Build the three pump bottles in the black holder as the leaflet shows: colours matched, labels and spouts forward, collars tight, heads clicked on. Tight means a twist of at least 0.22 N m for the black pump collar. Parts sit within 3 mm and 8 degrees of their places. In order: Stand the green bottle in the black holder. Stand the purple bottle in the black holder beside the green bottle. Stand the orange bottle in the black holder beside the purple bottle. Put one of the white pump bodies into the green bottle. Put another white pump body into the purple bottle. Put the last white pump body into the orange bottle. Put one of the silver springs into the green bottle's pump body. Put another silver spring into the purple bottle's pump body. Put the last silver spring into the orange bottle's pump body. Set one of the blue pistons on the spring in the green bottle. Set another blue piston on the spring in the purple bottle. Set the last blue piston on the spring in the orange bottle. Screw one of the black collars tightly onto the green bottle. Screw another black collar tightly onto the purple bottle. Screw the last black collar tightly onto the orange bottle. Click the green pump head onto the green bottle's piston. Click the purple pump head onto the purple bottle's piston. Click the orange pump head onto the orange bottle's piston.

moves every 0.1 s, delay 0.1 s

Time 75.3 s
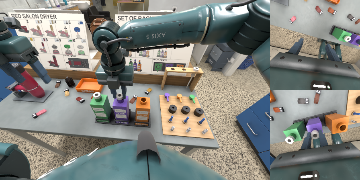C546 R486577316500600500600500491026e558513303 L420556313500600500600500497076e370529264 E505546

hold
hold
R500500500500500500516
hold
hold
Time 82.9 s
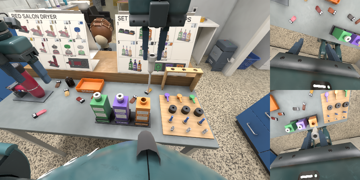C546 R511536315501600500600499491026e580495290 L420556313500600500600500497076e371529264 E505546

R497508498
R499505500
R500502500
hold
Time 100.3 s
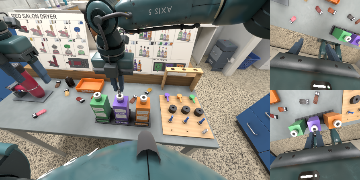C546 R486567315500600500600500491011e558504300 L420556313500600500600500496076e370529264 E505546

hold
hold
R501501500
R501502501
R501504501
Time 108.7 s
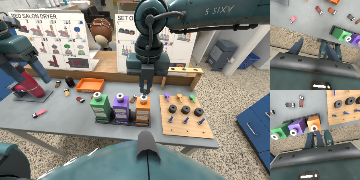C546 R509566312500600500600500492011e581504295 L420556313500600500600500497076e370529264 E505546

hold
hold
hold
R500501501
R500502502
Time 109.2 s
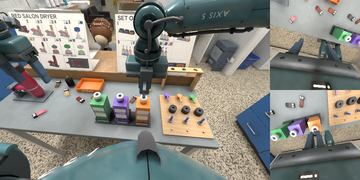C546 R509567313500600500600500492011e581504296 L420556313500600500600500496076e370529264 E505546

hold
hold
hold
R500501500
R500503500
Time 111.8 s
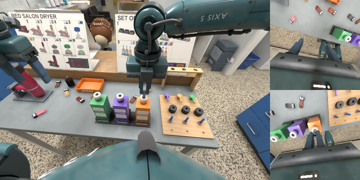C546 R509568314500600500600500492011e581505296 L420556313500600500600500496076e370529264 E505546

R499505500
R500505500
R500505499
R500505499
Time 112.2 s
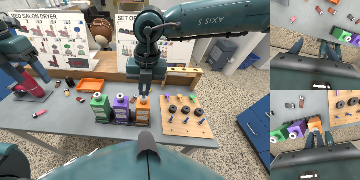C546 R508570314500600500600500492011e581506296 L420556313500600500600500497076e370529264 E505546

R500506500
R500506500
R500506500
R500505500
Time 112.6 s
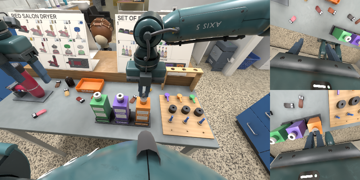C546 R508573313500600500600500492011e581507297 L420556313500600500600500497076e370529264 E505546

R500504500
hold
hold
hold
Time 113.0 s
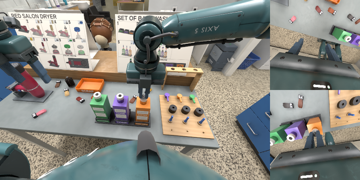C546 R508574313500600500600500492011e581508297 L420556313500600500600500497076e370529264 E505546

R500500500500500500513
hold
hold
hold
R502493500
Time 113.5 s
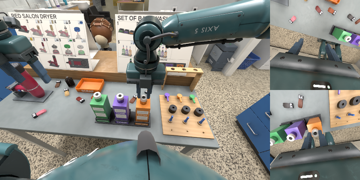C546 R508574313500600500600500492024e581508297 L420556313500600500600500497076e370529264 E505546

R506480500
R515480499
R529495497
R537514496e533506488
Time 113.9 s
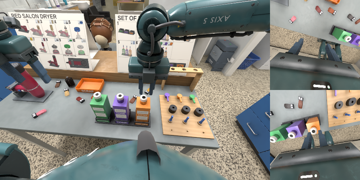C546 R512569313500600500600500492024e584506295 L420556313500600500600500497076e371529264 E505546

R537530497e532512489
R534539497
R533543497
R533542496
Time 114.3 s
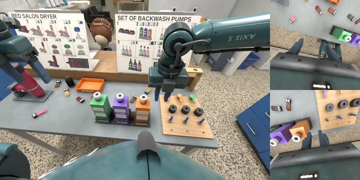C546 R527579312500600500600500491024e597511291 L420556313500600500600500497076e370529264 E505546

R532542496
R527536497
R520526498
R512515499
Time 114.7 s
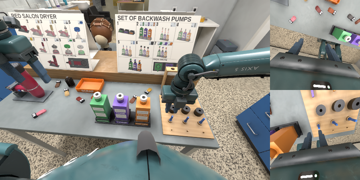C546 R540597311500600500600500491024e608521287 L420556313500600500600500497076e370529264 E505546

R505507500
hold
R500500500
hold
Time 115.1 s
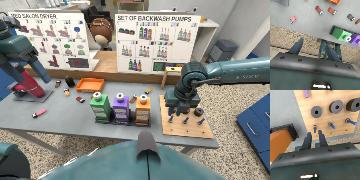C546 R543601310500600500600500491024e610523285 L420556313500600500600500497076e370529264 E505546

R500503500
R500511500e497502503
R500516499
R500516499
R500512500
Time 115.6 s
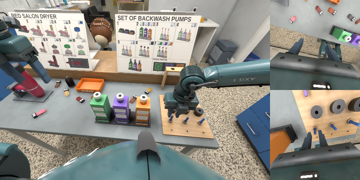C546 R543605310500600500600500491024e609524286 L420556313500600500600500497076e370529264 E505546

R500507500
R500503500
hold
hold
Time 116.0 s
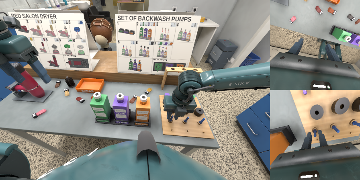C546 R543608310500600500600500491024e609526287 L420556313500600500600500497076e370529264 E505546

R500500500500500500476
hold
hold
hold
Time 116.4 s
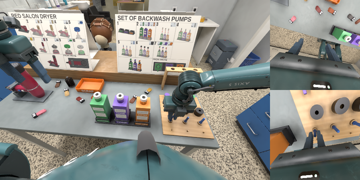C546 R543609310500600500600500491010e609526287 L420556313500600500600500497076e370529264 E505546

R500498500
R500488500
R498477501
R492468501
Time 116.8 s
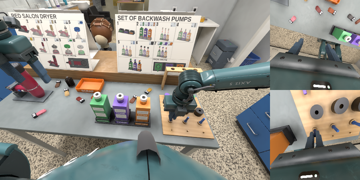C546 R543607310500600500600500491008e609525287 L420556313500600500600500497076e370529264 E505546

R485463501
R479458502e485477505
R475455503e482474506
R474455503e480476506
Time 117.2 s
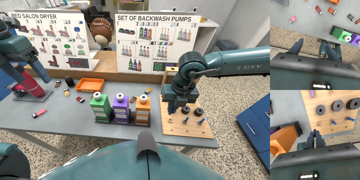C546 R537591311500600500600500491008e606518287 L420556313500600500600500497076e370529264 E505546

R473455502e479477505
R471457503e476478506
R467460503e471479507
R461467504e465482510
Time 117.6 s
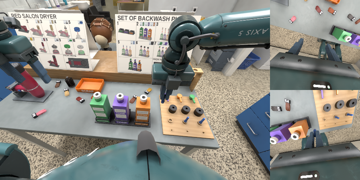C546 R526572312500600500600500492008e597508290 L420556313500600500600500497076e370529264 E505546

R455475504e459485511
R451486504
R449495504501501500500
R448500505
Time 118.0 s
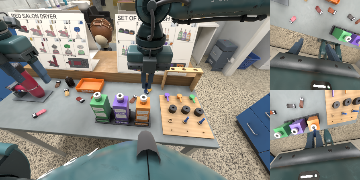C546 R507560313501600500600499492008e579501294 L420556313500600500600500497076e370529264 E505546

R447503505
R447504505e449503505
R447504504e449504501
R449504504e450507498
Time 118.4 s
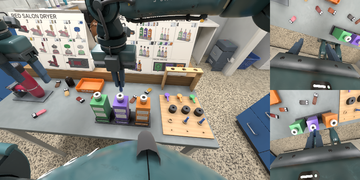C546 R485561315501600500600499491008e557502298 L420556313500600500600500497076e370529264 E505546

R453505505
R466506504
R479507503
R491508502
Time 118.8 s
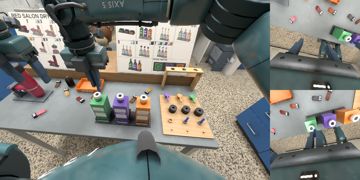C546 R466563316501600499600499491008e537506297 L420556313500600500600500497076e371529264 E505546

R497508501
R499506501
hold
R500500500
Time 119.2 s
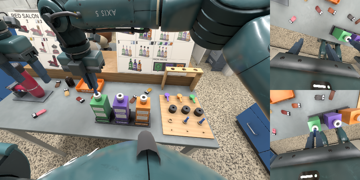C546 R463566317500600500600500491008e535508297 L420556313500600500600500496076e370529264 E505546

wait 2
R501501500
R501503499
R500505499
R500505499
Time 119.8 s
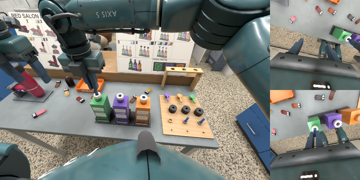C546 R463566317500600500600500491008e535508297 L420556313500600500600500497076e370529264 E505546

R500505500
R500505500
R500505500
R500505500
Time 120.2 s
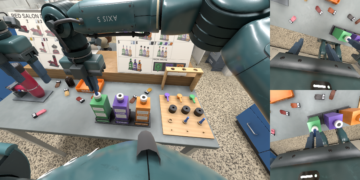C546 R463568317500600500600500491008e535509298 L420556313500600500600500497076e370529264 E505546

R500505500
R500504500
R500503500
hold
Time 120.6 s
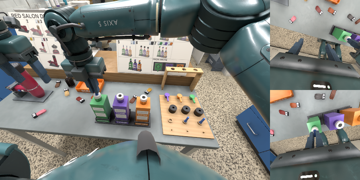C546 R463570317500600500600500491008e535510298 L420556313500600500600500497076e370529264 E505546

hold
R500500500500500500515
hold
hold
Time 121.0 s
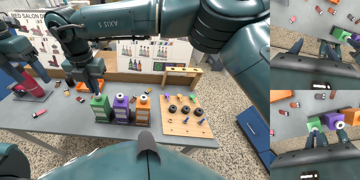C546 R463571317500600500600500491014e535510298 L420556313500600500600500497076e370529264 E505546

hold
R500498500
R501487500
R506476500
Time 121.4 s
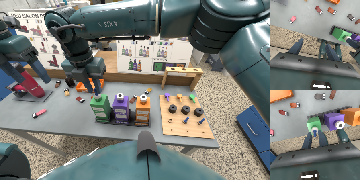C546 R463571317500600500600500491023e535510298 L420556313500600500600500497076e370529264 E505546

R520472499
R535474497
R544476496e544481499
R547479496e547483496
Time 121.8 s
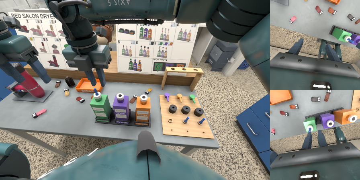C546 R471560316500600500600500491023e544504298 L420556313500600500600500497076e370529264 E505546

R549486496e549489496
R551495496e550495496
R550507496e549501496
R548517496e547507495
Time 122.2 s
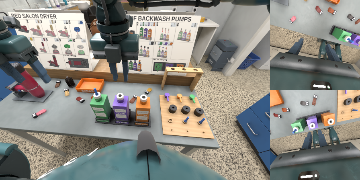C546 R489554314500600501600500491023e565499296 L420556313500600500600500497076e370529264 E505546

R545525496e543512495
R543529496e541514494
R542531497499500500500e539515493
R542531497
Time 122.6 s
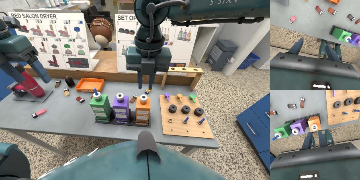C546 R511563313500600501600500491023e584503294 L420555313500600500600500497076e370529264 E505546

R542531496
R541531496
R541531496
R541531496500499500500
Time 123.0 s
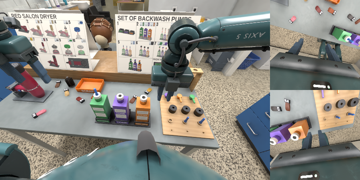C546 R529577311500600500600500491023e600511289 L420556313500600500600500496076e370529264 E505546

R541531497e531517479
R541531497
R540530497
R538529496
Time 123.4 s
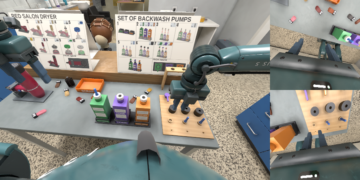C546 R547591310499600501600501491023e614519280 L420556313500600500600500497076e370529264 E505546

R530522497
R520515499
R510508500
hold
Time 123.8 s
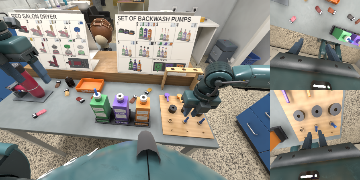C546 R560600309500600501600500491023e622526271 L420556313500600500600500497076e370529264 E505546

hold
hold
hold
R500507500
R500514500
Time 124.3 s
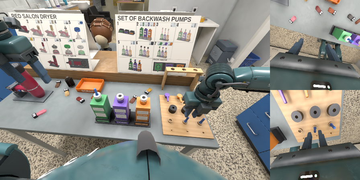C546 R561601309500600501600500491023e623526271 L420556313500600500600500497076e370529264 E505546

R500517500499500500500
R500515500
R499510500
R500505500
